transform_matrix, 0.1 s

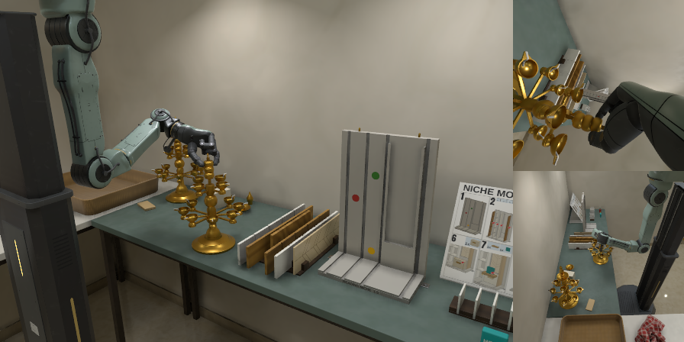R 394 -184 1111, -47 -73 -50, 83 -55 2, 15, tips 19 33 148, 20 80 150, 8 54 76, -13 52 68. Base. Camera -580 -1141 1484, 76 58 -29, 60 -80 -3
matrix: 0.286 0.835 -0.471 0.394 0.407 -0.550 -0.729 -0.184 -0.868 0.017 -0.497 1.111; gripper: 0.015; thumb: 0.019 0.033 0.148; index: 0.020 0.080 0.150; middle: 0.008 0.054 0.076; ring: -0.013 0.052 0.068
base: 0.000 0.000 0.000

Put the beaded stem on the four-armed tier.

matrix: 0.287 0.836 -0.467 0.394 0.410 -0.548 -0.729 -0.184 -0.866 0.018 -0.500 1.097; gripper: 0.000; thumb: 0.020 0.053 0.142; index: 0.024 0.059 0.143; middle: 0.008 0.055 0.076
